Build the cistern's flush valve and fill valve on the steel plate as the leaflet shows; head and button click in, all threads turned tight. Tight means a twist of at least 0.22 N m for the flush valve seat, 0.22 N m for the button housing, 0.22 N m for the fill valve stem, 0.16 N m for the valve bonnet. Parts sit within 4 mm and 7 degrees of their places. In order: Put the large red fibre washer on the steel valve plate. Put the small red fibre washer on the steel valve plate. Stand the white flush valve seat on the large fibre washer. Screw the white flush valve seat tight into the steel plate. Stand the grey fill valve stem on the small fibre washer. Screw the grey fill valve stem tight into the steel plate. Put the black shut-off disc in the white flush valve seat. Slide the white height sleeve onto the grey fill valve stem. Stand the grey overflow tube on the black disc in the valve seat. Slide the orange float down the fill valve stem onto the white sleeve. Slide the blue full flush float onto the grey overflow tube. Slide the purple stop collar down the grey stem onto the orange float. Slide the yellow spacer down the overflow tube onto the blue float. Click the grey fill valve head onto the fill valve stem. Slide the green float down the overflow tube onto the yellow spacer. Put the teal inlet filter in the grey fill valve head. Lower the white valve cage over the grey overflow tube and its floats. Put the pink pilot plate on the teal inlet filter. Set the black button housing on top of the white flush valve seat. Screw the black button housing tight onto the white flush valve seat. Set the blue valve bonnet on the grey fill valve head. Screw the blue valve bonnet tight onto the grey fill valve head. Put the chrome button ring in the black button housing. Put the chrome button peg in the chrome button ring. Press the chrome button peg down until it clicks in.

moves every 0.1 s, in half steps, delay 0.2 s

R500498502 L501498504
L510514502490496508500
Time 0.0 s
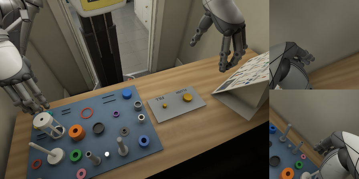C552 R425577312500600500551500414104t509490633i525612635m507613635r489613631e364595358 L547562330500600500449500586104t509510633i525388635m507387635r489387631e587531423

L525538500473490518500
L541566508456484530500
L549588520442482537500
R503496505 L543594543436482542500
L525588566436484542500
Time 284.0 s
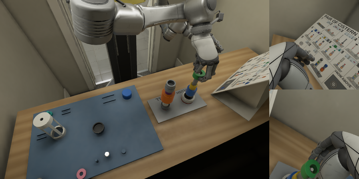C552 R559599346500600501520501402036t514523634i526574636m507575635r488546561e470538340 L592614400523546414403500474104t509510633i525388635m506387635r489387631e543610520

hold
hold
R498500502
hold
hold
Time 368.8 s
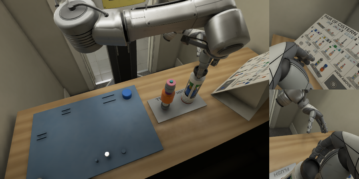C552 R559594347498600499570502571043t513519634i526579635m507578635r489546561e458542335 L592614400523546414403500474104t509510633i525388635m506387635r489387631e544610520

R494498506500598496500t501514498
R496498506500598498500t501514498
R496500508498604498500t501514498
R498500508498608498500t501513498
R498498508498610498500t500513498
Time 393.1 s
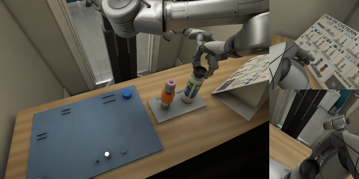C552 R559595348500600501474499597042t513518634i525577636m507575635r489544566e489541353 L592614400523546414403500474104t509510633i525388635m506387635r489387631e543610520

R496500500498576498500t501516498r500501497e414518441
R496500500500598498500t501516498r500501497
R494498500502610498500t501516498m500494498r500501498
R494500502502614498500t501516497r500501498
R494500504500610496500t501516497r500501499
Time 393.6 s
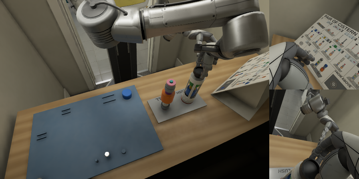C552 R559595347499600499541501591042t513517634i525577636m507575635r489545561e468545340 L592614400523546414403500474104t509510633i525388635m506387635r489387631e543610520

R492500504500606496500t501516497
R492500506500600496500t500516498
R494500508500598498500t500515498m500493498
R494500510500600498500t500515498m500492498
R496500512500604498500t500514498
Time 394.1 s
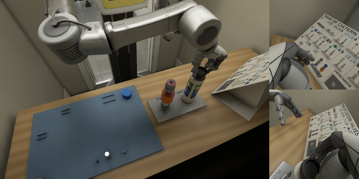C552 R559595346499600499595501531042t513518634i525577636m507576635r489546560e450549335 L592614400523546414403500474104t509510633i525388635m506387635r489387631e544610520

R496500512500608498500t500514498
R498500510500612498500t500514498
R500500510498614500500t500514498
R500500512498612502500t500514498e585512537
R501500514498598502500t501515498m500492498e583468521
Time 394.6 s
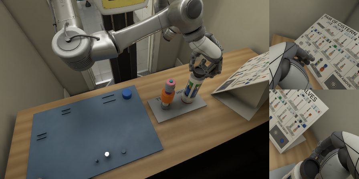C552 R559595346500600501581500441042t513519634i525578636m506577635r489546560e451561339 L592614400523546414403500474104t509510633i525388635m506387635r489387631e543610520

R502500512498578502500t501514498e570440507
R502500510498548502500t501514498m500491497e546454504
R504498510500520502500t501513498e524480505
Rt501513498e510496504
Rt501513498
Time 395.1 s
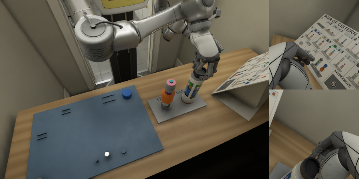C552 R558595346500600499525499403042t514520634i525579636m506578636r489546560e468555343 L592614400523546414403500474104t509510633i525388635m506387635r489387631e543610520

Rt500511498i499491498m500492498
Rt500505499i500496499m500497499e504496500
R504500510t500499500i500501500m500501500e504486496
Re502486496
Rt500499500
